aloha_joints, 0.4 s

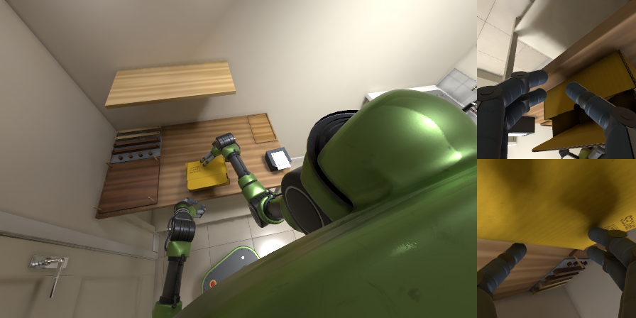R joints 10 10 86 0 -65 -108, 623 -232 103, 32 57 -76, -40 81 43, 66, tips 0 -42 146, 12 42 147, -12 41 146. L joints -40 -14 107 -29 -44 -106, 426 -58 99, 23 -49 -84, 96 23 13, 20, tips 0 19 145, 12 -18 146, -12 -18 147. Torso joints 775. Base. Head -37 56. Camera 89 -43 919, 44 -34 -83, -61 -79 0
[-0.691, -0.239, 1.875, -0.502, -0.768, -1.842, 0.15, 0.000, 0.019, 0.145, 0.012, -0.018, 0.146, -0.012, -0.018, 0.147, 0.180, 0.178, 1.498, 0.007, -1.139, -1.893, 0.53, 0.000, -0.042, 0.146, 0.012, 0.042, 0.147, -0.012, 0.041, 0.146, 0.775, 0.000, 0.000, 0.000, -0.652, 0.982]

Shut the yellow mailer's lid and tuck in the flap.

[-0.811, -0.142, 1.893, -0.364, -0.897, -2.225, 0.16, 0.000, 0.019, 0.145, 0.012, -0.017, 0.146, -0.012, -0.018, 0.147, 0.177, 0.168, 1.496, 0.002, -1.126, -1.893, 0.52, 0.000, -0.042, 0.146, 0.012, 0.040, 0.147, -0.012, 0.041, 0.146, 0.775, 0.000, 0.000, 0.000, -0.652, 0.983]
